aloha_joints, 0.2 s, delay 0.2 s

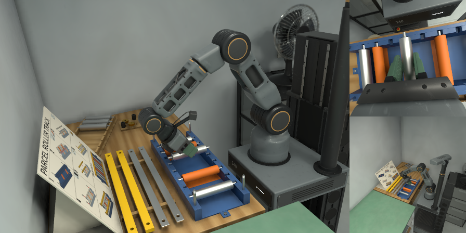R joints 3 24 107 -2 91 -2, 372 -19 78, -67 0 -74, 0 100 0, 27. Torso joints 398. Base. Camera 691 813 616, -28 -86 -42, -94 34 -8
[0.044, 0.425, 1.867, -0.029, 1.582, -0.036, 0.28, 0.398, 0.000, 0.000, 0.000]

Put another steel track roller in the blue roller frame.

[0.044, 0.479, 1.885, -0.029, 1.512, -0.034, 0.00, 0.398, 0.000, 0.000, 0.000]
